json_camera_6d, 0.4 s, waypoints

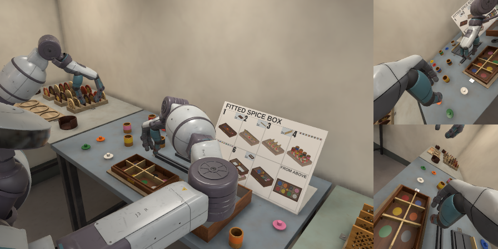R -143 100 1240, -5 89 46, -64 -38 67, 21, tips 21 37 153, 34 78 154, 9 78 155. L -412 -110 1261, -1 90 43, -86 22 -47, 36, tips 21 -30 153, 30 -86 155, 6 -86 154. Base. Camera 1511, 1 -90 -43
{"right": {"position": [-0.143, 0.100, 1.240], "rotation": [-0.770, 0.259, -0.584, -0.637, -0.382, 0.670], "gripper": 0.021, "thumb": [0.021, 0.037, 0.153], "index": [0.034, 0.078, 0.154], "middle": [0.009, 0.078, 0.155]}, "left": {"position": [-0.412, -0.110, 1.261], "rotation": [0.513, 0.371, -0.774, -0.858, 0.216, -0.466], "gripper": 0.036, "thumb": [0.021, -0.030, 0.153], "index": [0.030, -0.086, 0.155], "middle": [0.006, -0.086, 0.154]}, "base": [0.000, 0.000, 0.000]}

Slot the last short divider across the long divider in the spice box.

{"right": {"position": [-0.067, 0.083, 1.269], "rotation": [-0.983, 0.059, -0.173, -0.181, -0.453, 0.873], "gripper": 0.020, "thumb": [0.021, 0.037, 0.153], "index": [0.034, 0.079, 0.155], "middle": [0.009, 0.079, 0.155]}, "left": {"position": [-0.412, -0.109, 1.261], "rotation": [0.513, 0.371, -0.774, -0.858, 0.216, -0.466], "gripper": 0.036, "thumb": [0.021, -0.030, 0.153], "index": [0.030, -0.086, 0.155], "middle": [0.006, -0.086, 0.154]}, "base": [0.000, 0.000, 0.000]}
